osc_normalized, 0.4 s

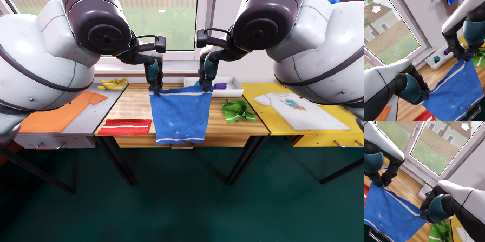R 670 -83 1026, 19 4 -98, 97 16 19, 0, tips 21 51 154, 30 67 155, 6 63 155. L 671 90 1018, 18 -2 -98, -97 17 -18, 0, tips 21 -46 154, 30 -62 155, 6 -59 154. Base. Head 0 42. Camera 265 0 1219, 74 0 -67, 0 -100 0

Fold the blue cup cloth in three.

[0.316, -0.001, -0.190, -0.026, 0.129, -0.001, 1.00, 0.000, 0.000, 0.000, 0.000, 0.000, 0.000, 0.000, 0.000, 0.000, 0.298, 0.008, -0.192, 0.012, 0.124, 0.001, 0.99, 0.000, 0.000, 0.000, 0.000, 0.000, 0.000, 0.000, 0.000, 0.000, 0.000, 0.000, 0.000, 0.000, 0.000]
